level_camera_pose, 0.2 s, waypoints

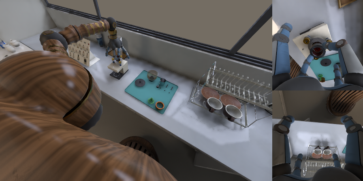R 574 350 -72, 0 100 0, -30 0 95, 195, tips 0 -110 179, 109 0 179, 0 109 179, -109 0 179. L -191 559 816, 0 100 0, 17 0 99, 51, tips 0 35 178, 116 0 177, 0 -36 178, -116 0 177. Base. Camera 1653, 0 82 57, 100 0 0
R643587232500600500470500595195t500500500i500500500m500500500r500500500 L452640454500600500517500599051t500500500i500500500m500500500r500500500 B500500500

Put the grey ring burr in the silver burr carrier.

R644587232500600500469500595195 L452641454500600500518500598036t500486494i500500499m500520491r499500499
